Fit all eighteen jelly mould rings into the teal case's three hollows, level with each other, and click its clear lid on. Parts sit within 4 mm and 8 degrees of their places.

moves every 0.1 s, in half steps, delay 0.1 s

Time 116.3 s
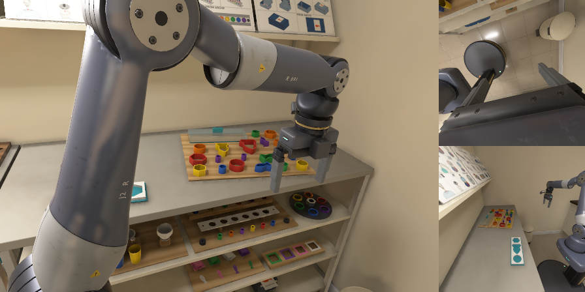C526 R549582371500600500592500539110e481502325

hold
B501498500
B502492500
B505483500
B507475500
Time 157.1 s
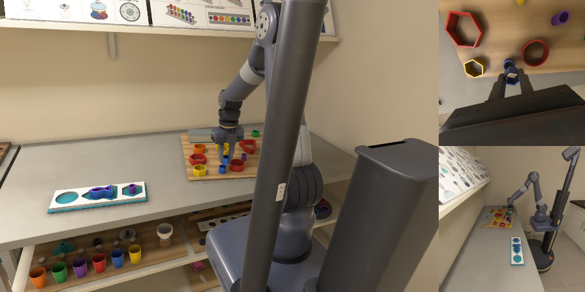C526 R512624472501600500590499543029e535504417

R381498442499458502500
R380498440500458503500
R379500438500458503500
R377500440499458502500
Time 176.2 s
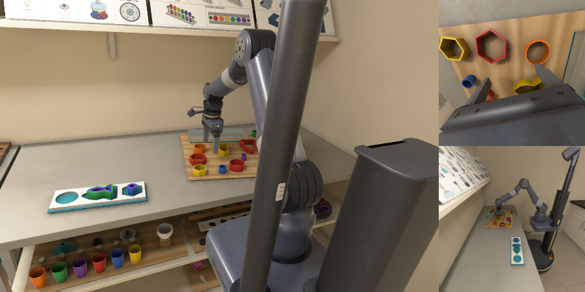C526 R503627506500600500466500594098e528520440

R549510542501522498500
R526512522501512498500
R511512508
R502506501
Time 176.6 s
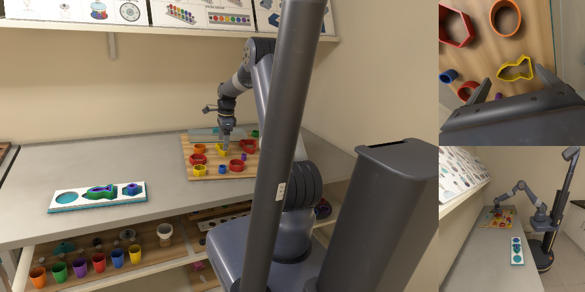C526 R515629516500600500485500599098e533525447

R500502497
hold
hold
hold
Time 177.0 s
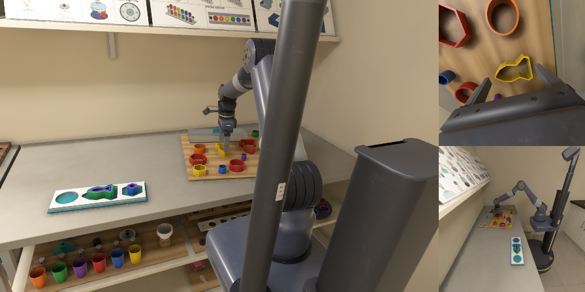C526 R515630516500600500485500599098e533525447

hold
hold
R500500497
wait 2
R501498498
hold
R501500498
R500508500500502500500
R500518503500502500497
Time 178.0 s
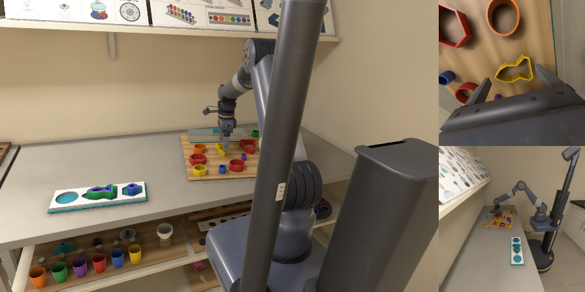C526 R515631516500600500485500599098e533525447

R502522501
R501520498500500500497
R501514498
R500508500500500500497
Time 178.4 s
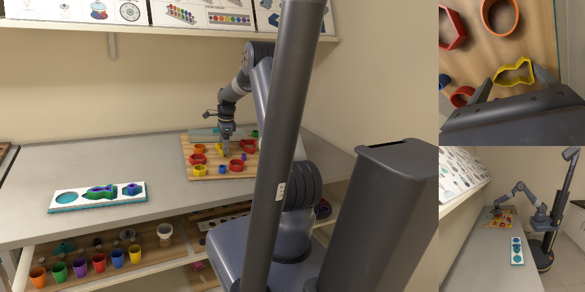C526 R515635516500600500486500599092e532527449

hold
R501498498502500501497
hold
R501498498500500500497
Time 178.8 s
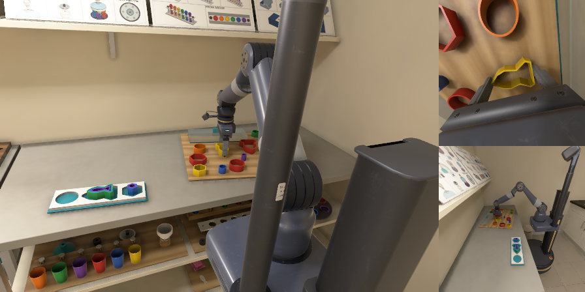C526 R515636517500600500486500599086e532528449

hold
hold
hold
R499492494
R493476490500504500500
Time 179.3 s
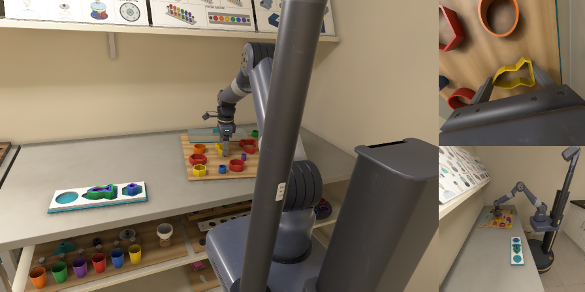C526 R515636517500600500486500599084e532528449

R480460480500510500500
R459448459500518500500
R434448438500526500500
R413466419500534500500
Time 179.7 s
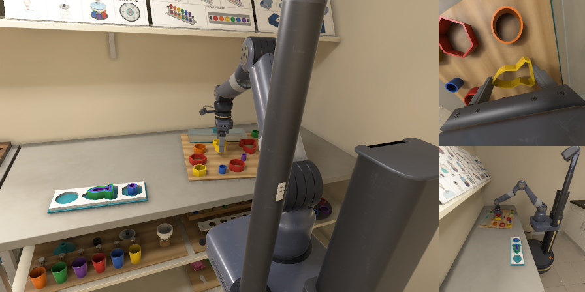C526 R510629512500600500494500600084e531523444

R400486410500540500500
R397496404500542500500
R397498404499544502500
R398500406499544502500
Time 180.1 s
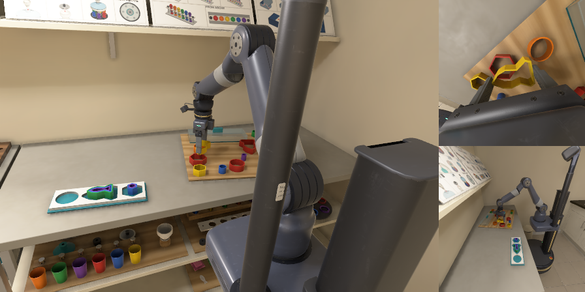C526 R489624493501600501522499598084e522516432

R398500406499542502500
R398498406500542500500
R397498404500542500500
R397498404499542502500
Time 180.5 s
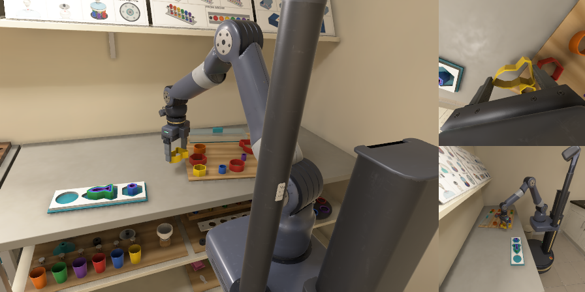C526 R466624473501600501552499585084e512515423

R400498407499542502500
R399498408499544502500
R397500407499544502500
R400500407499542502500
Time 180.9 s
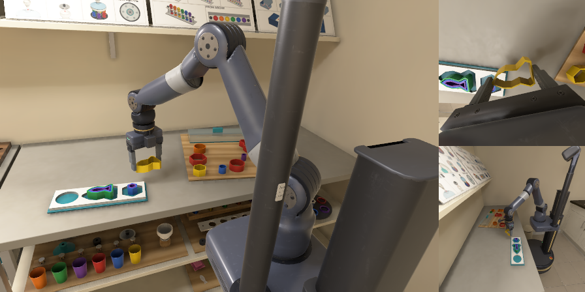C526 R443624453501600501577498564084e502517414

R403500409500540500500
R413500419500536500500
R427504435499530502500
R454510458500520503500
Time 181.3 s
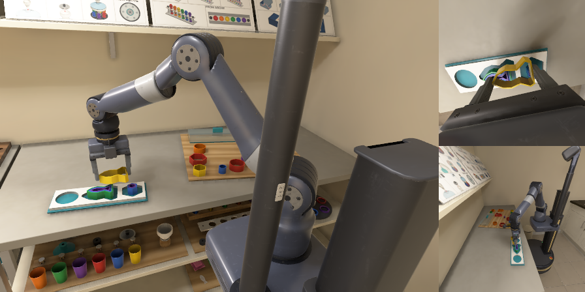C526 R422625433502600501592498539084e490523406

R477512478500512503500
R493510492
R500508500
hold
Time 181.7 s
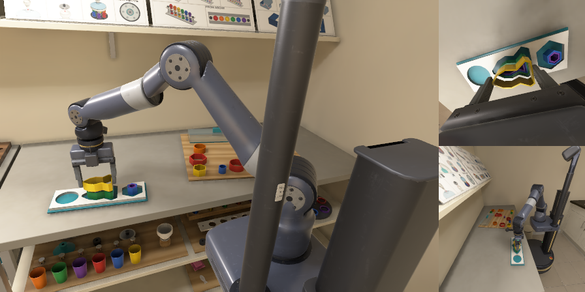C526 R415627427501600501596499529084e485527403

hold
hold
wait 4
R503498502
R504502505
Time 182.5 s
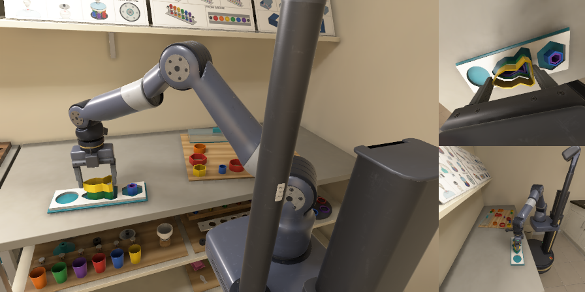C526 R415628427501600501596499529084e485527404

R504504505
R503506502
R503508500
R503508500
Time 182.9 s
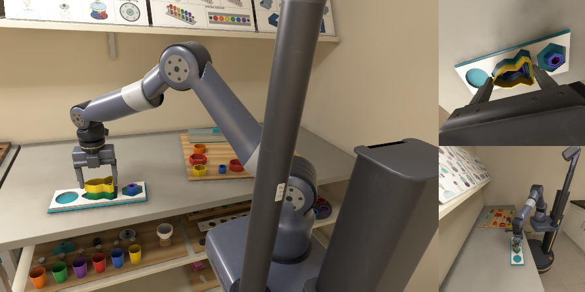C526 R415629428501600501596499529084e485527404

R501508498
R501508498
R503508500
R503508500
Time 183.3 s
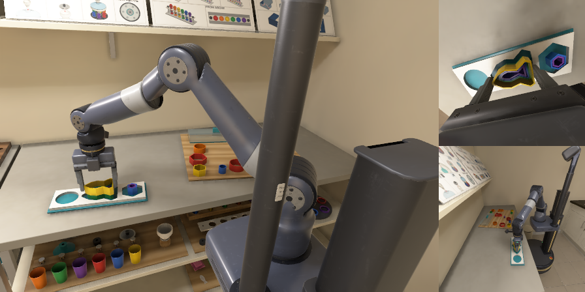C526 R415631428501600501596499529084e484528404

R503508500
R501508498
R502508501
R502508501
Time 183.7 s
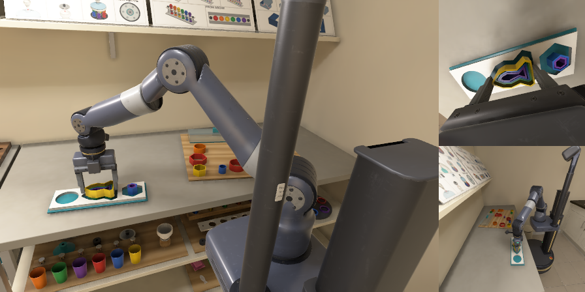C526 R415634428501600501596499529084e483529404

R503510500
R503510500
R503506500
hold
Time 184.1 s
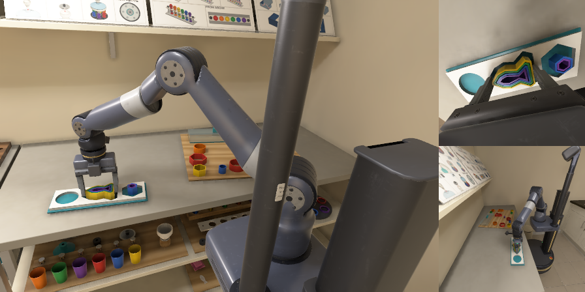C526 R416636428501600501596499529084e483530405

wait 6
R501498498500500500508
hold
hold
R502498501
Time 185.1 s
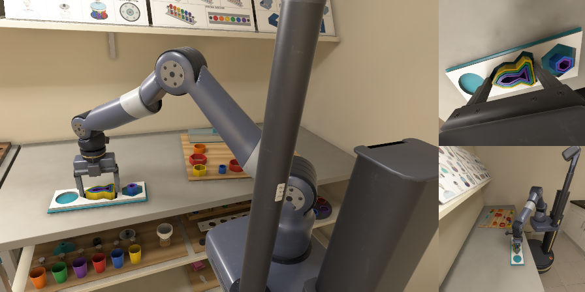C526 R415636428501600501596499529093e483530405

R502494501
R503480500
R504466501
R512458504500502500500
R525458514500506500500
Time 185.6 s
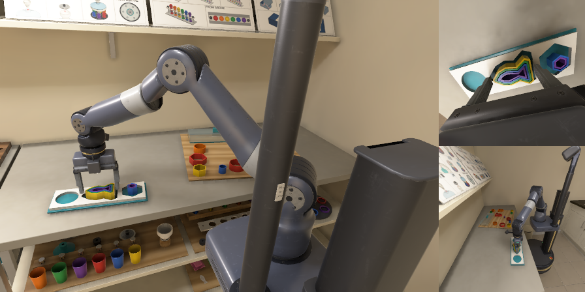C526 R416632428501600501596499529093e484529404

R548472529500514500500
R573490545500520500514
R595498559500526500500
R608498569500530500500
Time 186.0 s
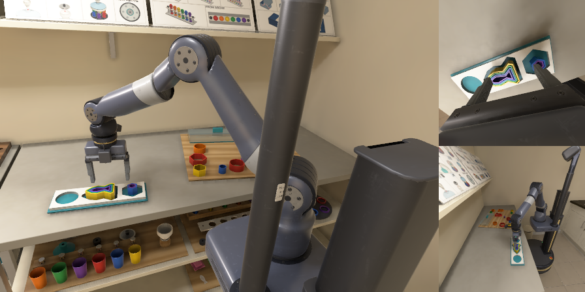C526 R425627434501600501598499520095e491522407

R616498572500532500500
R614500571500530500500
R617500574502530501500
R616500572502532501500
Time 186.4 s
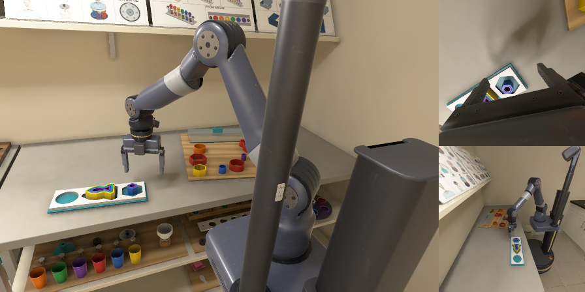C526 R449627450501600500600499497107e504515413

R616498572501532498500
R617498574501532498500
R617498574500532500500
R616498572500530500500
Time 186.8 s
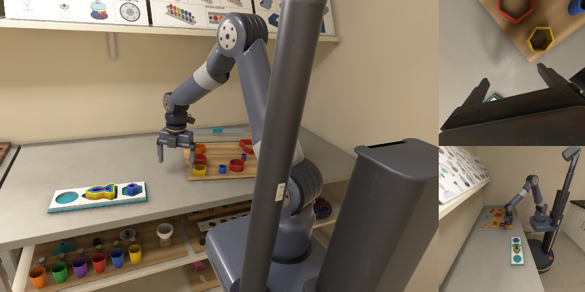C526 R474627465500600501596500473107e517511419

R616500572501530498500
R613500573501532498500
R615500574500532500500
R616498575500532500500
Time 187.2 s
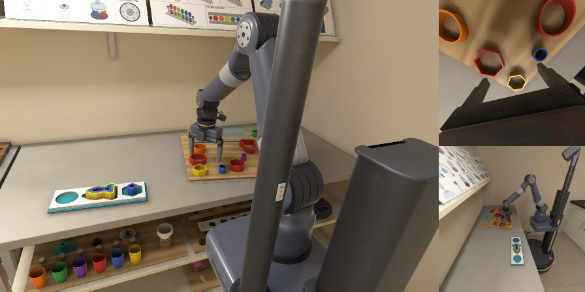C526 R499627481500600500587500451107e528510425

R617498574501530498500
R615498574501530498500
R615500574501532498500
R616500575501532498500
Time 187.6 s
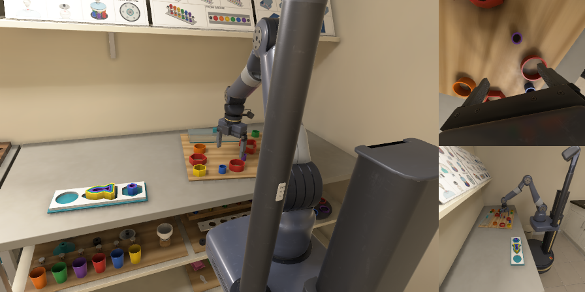C526 R524627497500600500574500432107e538513434

R614498571500530500500
R614498571500530500500
R615500574501532498500
R616500575501532498500
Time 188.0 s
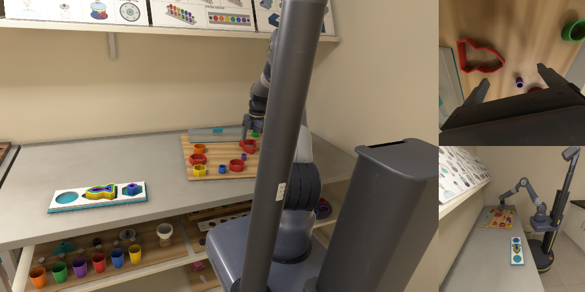C526 R549627513499600500556500417107e549519443

R614498571501532498500
R611498569500530500500
R599502562500526500500
R583506553501522498500
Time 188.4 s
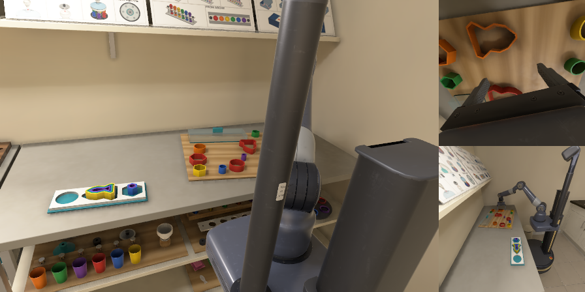C526 R574627529500600499534500406107e561531453

R555510534501516498500
R527512518503508500500
R511510506
R503508500
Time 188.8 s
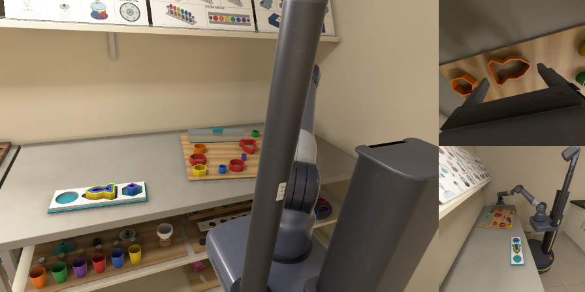C526 R587629537500600500522500403107e568541459

R498504499500500500500
R498500499
hold
hold
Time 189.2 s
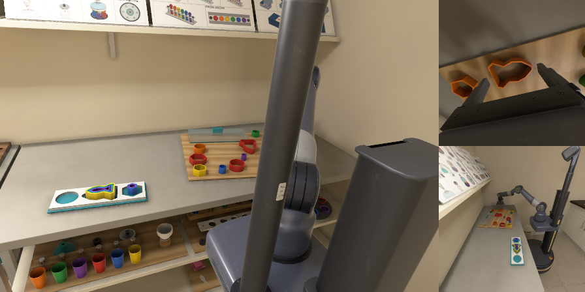C526 R587630538499600500522500403107e568542460

hold
hold
R498498496
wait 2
R500498497
hold
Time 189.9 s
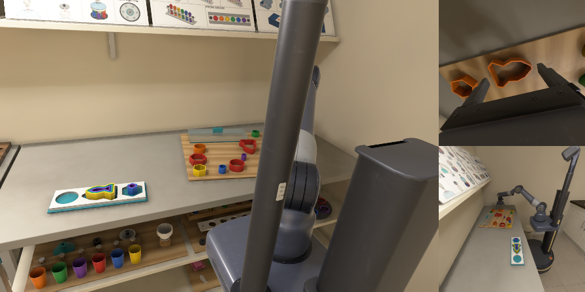C526 R587630537500600500522500403107e568542460

hold
R500504497
R502512497500500500497
R502520497
R501524498
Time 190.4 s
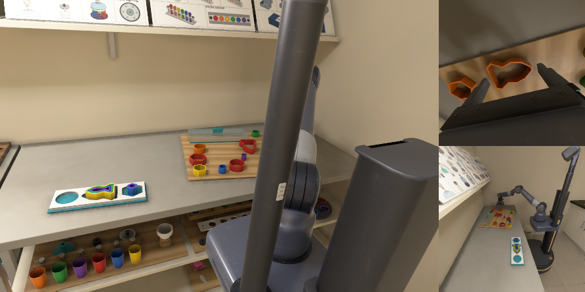C526 R587632537500600500522500403104e568542460

R500520500501500498497
R498512499
R500504497500500500497
hold
